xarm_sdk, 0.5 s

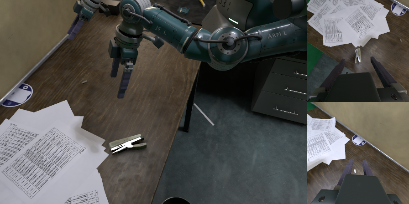R 502 -467 265, 64 -9 -76, -14 -99 0, 30. L 449 -48 333, 29 -4 -96, -12 -99 0, 80. Camera 576 462 834, -28 -60 -75, -90 43 0
right.set_servo_cartesian([502.1, -466.9, 264.7, 179.8, -40.1, -7.8])
right.set_gripper_position(319)
left.set_servo_cartesian([448.7, -48.2, 332.6, 179.9, -17.2, -7.1])
left.set_gripper_position(850)

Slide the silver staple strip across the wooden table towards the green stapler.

right.set_servo_cartesian([502.2, -467.0, 216.5, 179.8, -40.1, -7.8])
left.set_servo_cartesian([448.9, -48.4, 284.7, 179.9, -17.2, -7.1])
